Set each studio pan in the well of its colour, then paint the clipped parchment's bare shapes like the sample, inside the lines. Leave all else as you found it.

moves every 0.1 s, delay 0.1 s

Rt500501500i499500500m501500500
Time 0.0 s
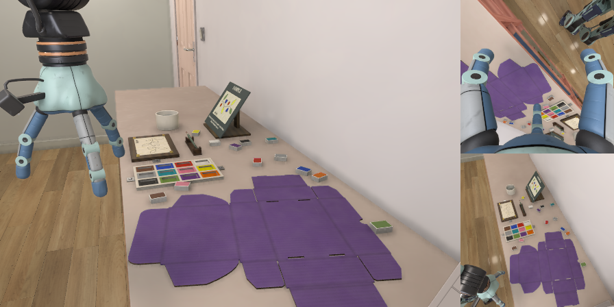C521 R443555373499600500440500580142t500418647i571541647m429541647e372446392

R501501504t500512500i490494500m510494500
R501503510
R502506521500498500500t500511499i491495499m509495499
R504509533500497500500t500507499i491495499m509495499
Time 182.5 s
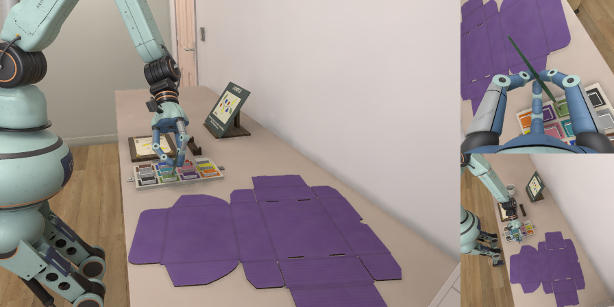C521 R465586456519576438434557549009t500487646i510506645m488507647e413461500

R499503500
R491502498
R485500496
R497499499
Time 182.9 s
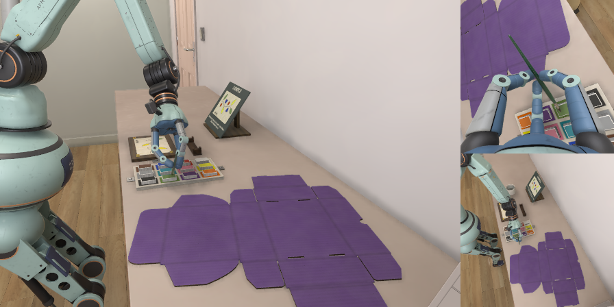C521 R462587455519576438434557549009t500487646i510506645m488507646e412460500

R510500503
R503501501
R490500497
R497500499
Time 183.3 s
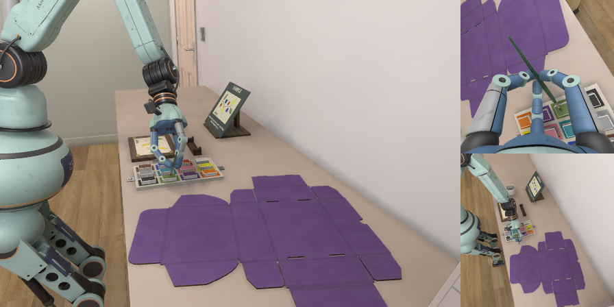C521 R462587455519576438434557549009t500487646i510506645m488507646e412460500

R509500503
R504500501
R489499497
R487495498
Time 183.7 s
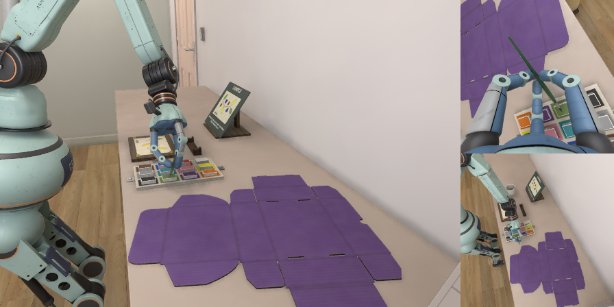C521 R462587455519576438434557549009t500487646i510506645m488507646e412460500

R492491505
R493491518
R490492530
R486494540
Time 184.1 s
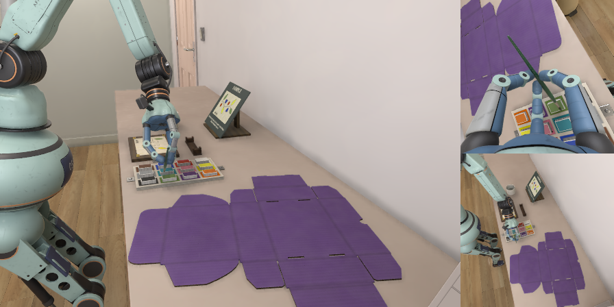C521 R458583460520576438434557549009t500487646i510506645m488507647e407456504

R483496544
R482498546
R483500547
R482502548
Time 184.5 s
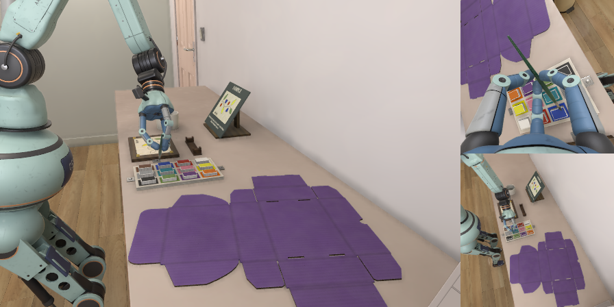C521 R451581479520576438434557549009t500487646i510506645m488507647e403454513

R483502546
R485503542
R487505536
R490508527
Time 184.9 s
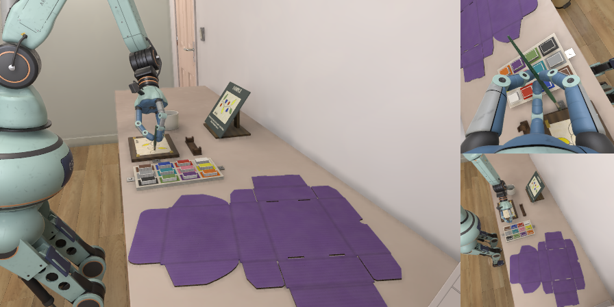C521 R444582498520575437434558548009t500487646i510506645m488507647e401455522

R493509519
R497509510
R499508503
hold
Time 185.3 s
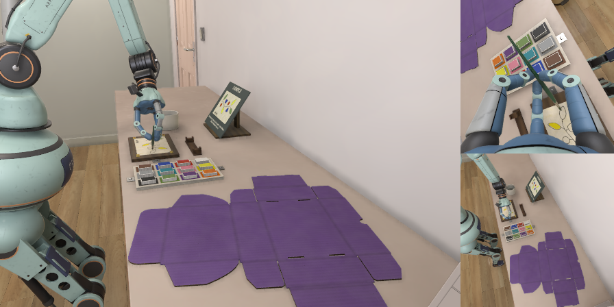C521 R441586505520575437434557549009t500487646i510506645m488507647e403458526

R500501500
hold
hold
R501502499
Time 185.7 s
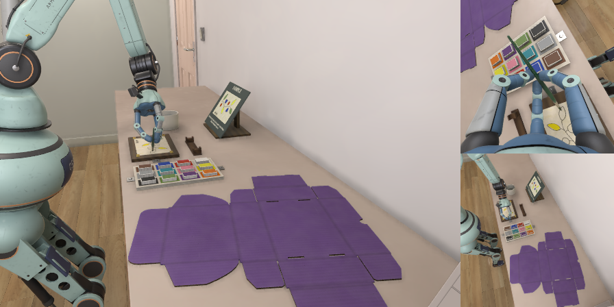C521 R441587505520576438434557549009t500487646i510506645m488507647e403458527

R501504499
R500504499
hold
hold
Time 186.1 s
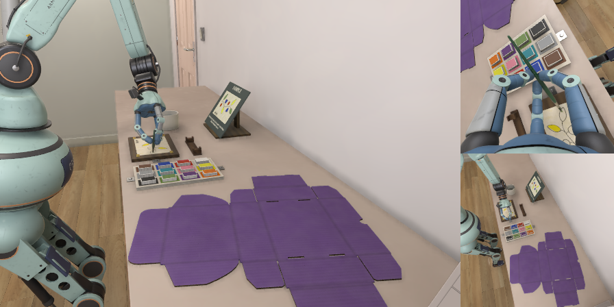C521 R441588505520576438434557549009t500487646i510506645m488507646e404459527

hold
hold
hold
R500500501
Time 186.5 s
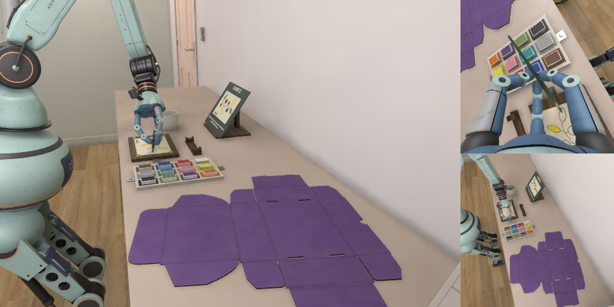C521 R441588505520576438434557549009t500487646i510506645m488507646e404458527

R500500503
R501500505
R501500506
R501500507
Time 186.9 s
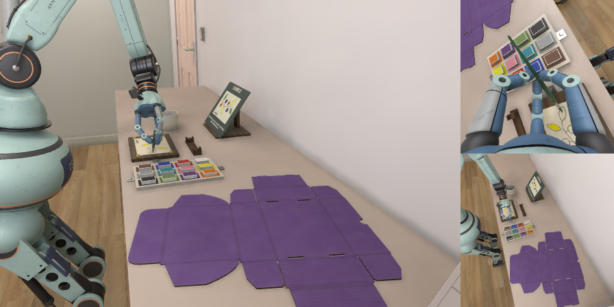C521 R441588506520576438434557549009t500487646i510506645m488507646e404459528

R500500507
R499500506
R498500501
R498500497
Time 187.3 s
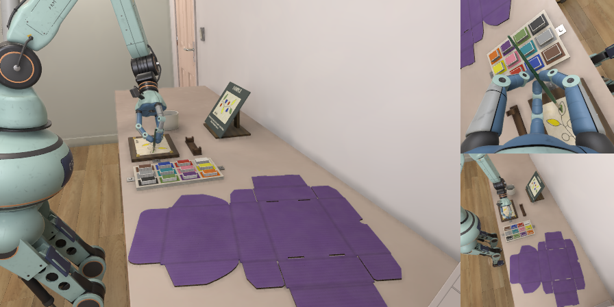C521 R441588509520576438434557549009t500487646i510506645m488507646e404459529

R498500494
R498500493
R499500492
R500500492
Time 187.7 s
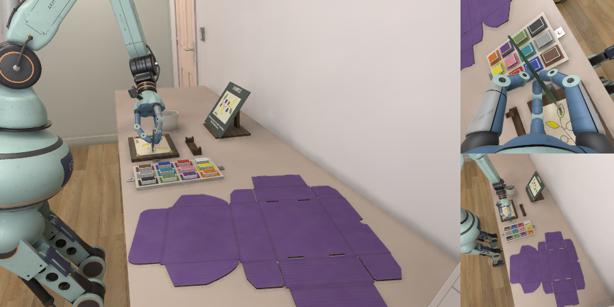C521 R440588506520576438434557549009t500487646i510506645m488507646e404458527

R500500494
R500500495
R500500496
hold
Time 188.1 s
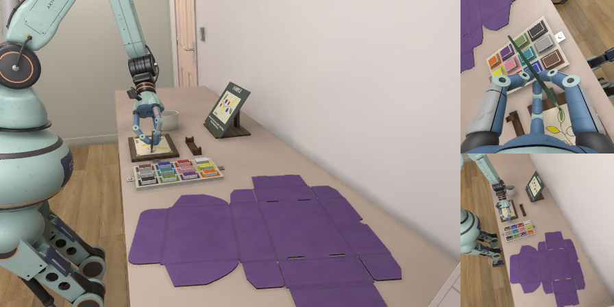C521 R440588503520576438434557549009t500487646i510506645m488507646e404458526

R501500501
R503500503
R504500505
R504500506
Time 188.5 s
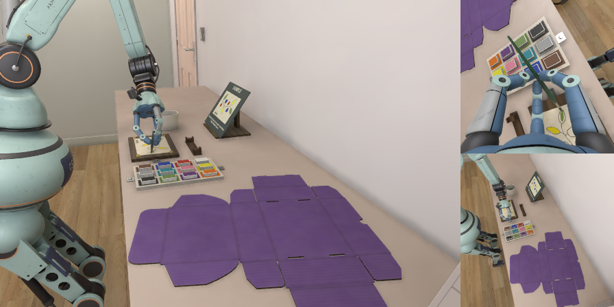C521 R441588504520576438434557549009t500487646i510506645m489507646e404458527

R503500506
R502500506
R501500506
R500500506
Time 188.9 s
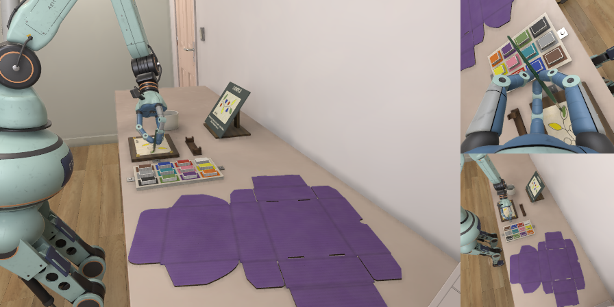C521 R442588507519576438434557549009t500487646i510506645m489507646e404459528

R499500506
R499500506
R499500505
R498500503
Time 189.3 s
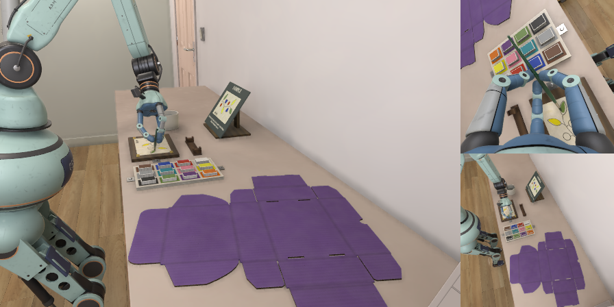C521 R442588509520576438434557549009t500487646i510506645m489507646e404459529

R497500500
R496500497
R496500496
R497500495
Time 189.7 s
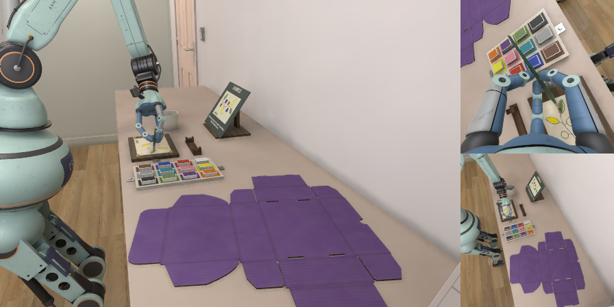C521 R440588509520576438434557549009t500487646i510506645m489507646e403459529

R498500495
R498500494
R499500494
R500500494
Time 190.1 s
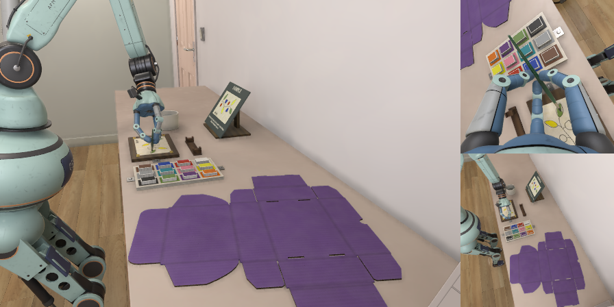C521 R439588507520576438434557549009t500487646i510506645m489507646e403458528

R501500494
R501499494
R501497497
R500495501
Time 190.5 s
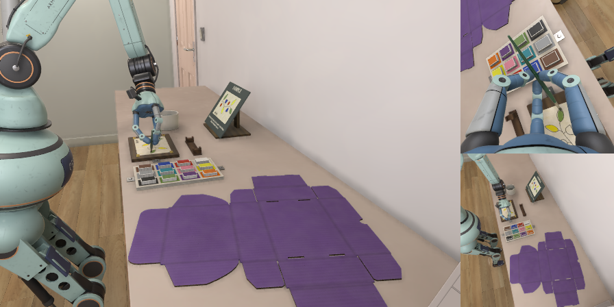C521 R440587504520576438434557549009t500487646i510506645m489507646e403458526

R500496502
hold
hold
R500493501
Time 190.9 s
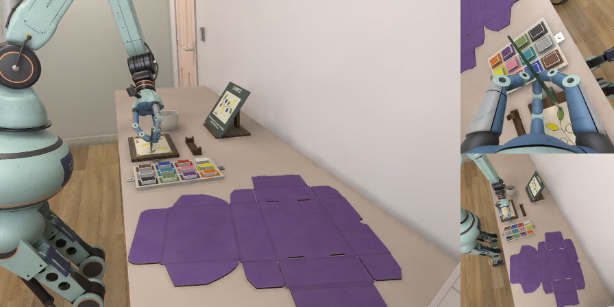C521 R440586505520576438434557549009t500487646i510506645m488507646e402457526

R500486504
R499478513499500500500
R499472525498500500500
R499474538497500499500
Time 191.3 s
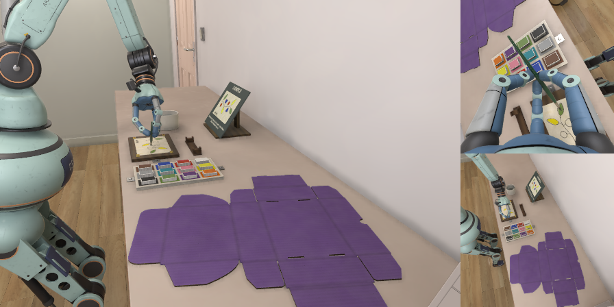C521 R440579509520575437434558548009t500487646i510506645m489507646e396453525

R500481546497500499500
R500486552497500500500
R499491552497500500500
R499493554497500499500
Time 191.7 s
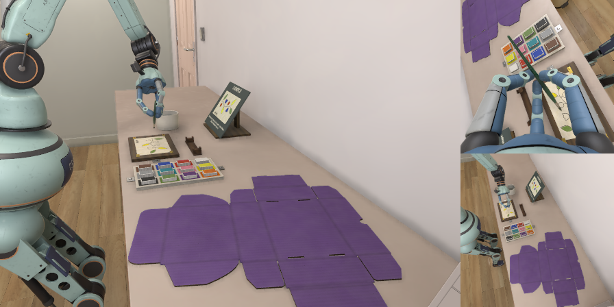C521 R440571529521572434435561545009t500487646i510506645m489507646e393455534

R500496554497500499500
R500498553497500499500
R500499552497500499500
R499499554497500499500
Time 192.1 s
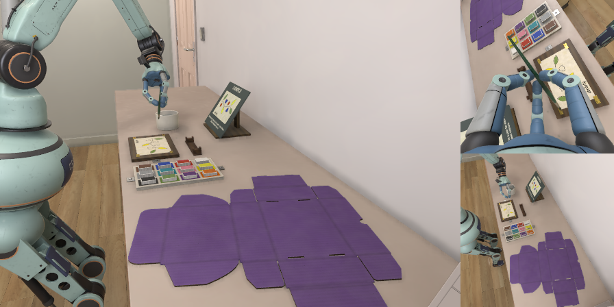C521 R439569552522568430436564542009t500487646i510506645m489507646e394463548

R499499554497500499500
R500501553497500499500
R500502553498500499500
R500506550498500499500
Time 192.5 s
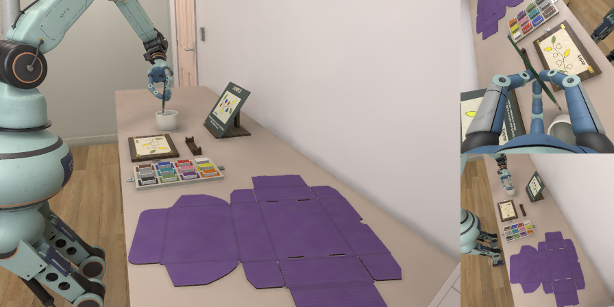C521 R439568576522565427437567539009t500487646i510506645m489507646e395475562

R499512545
R500521526499500500500
R501528509
R501523500
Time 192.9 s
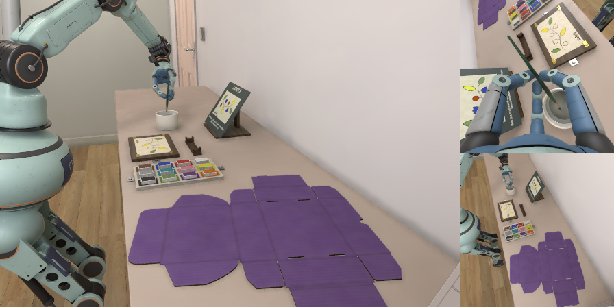C521 R439575591522563425437568538009t500487646i510506645m489507646e395489572

R499514498
R494507495
R491502492
R499500494
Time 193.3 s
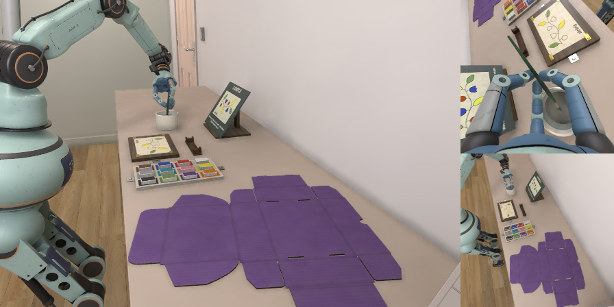C521 R437581590523563426437568538009t500487646i510506645m489507646e395488572

R511500498
R516500504
R513500507
R501500506
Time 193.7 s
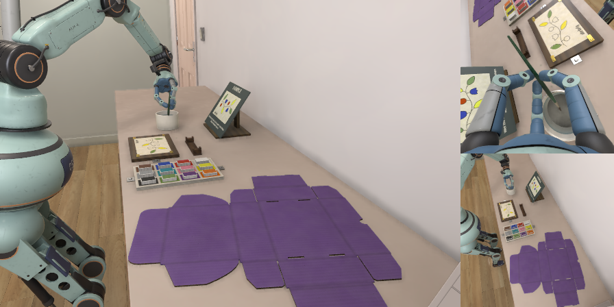C521 R441581590523563426437568538009t500487646i510506645m489507646e397491572

R489500502
R484500496
R487500492
R499500494
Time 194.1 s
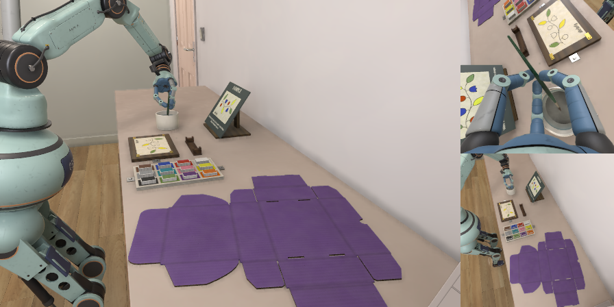C521 R437581589523563426437568538009t500487646i510506645m489507646e395488572

R511500499
R516500504500500500500
R513500507
R501500506
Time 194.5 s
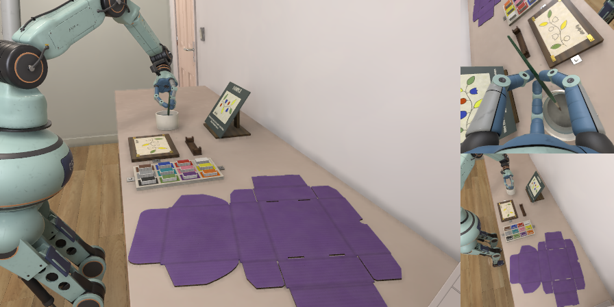C521 R441581590523563426437568538009t500487646i510506645m489507646e397491572

R489500502
R484499496
R487500492
R499500494
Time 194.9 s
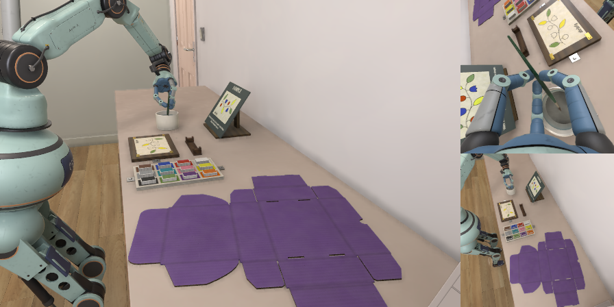C521 R437580589523563426437568538009t500487646i510506645m489507646e395488572

R511500498
R515500504
R513500508
R501500506
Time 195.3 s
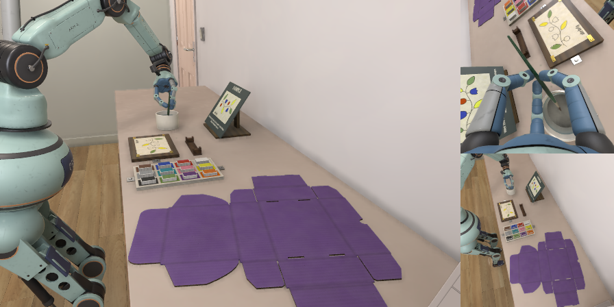C521 R441581590523563426437568538009t500487646i510506645m489507646e397491572

R490500502
R491500501
R496500500
hold
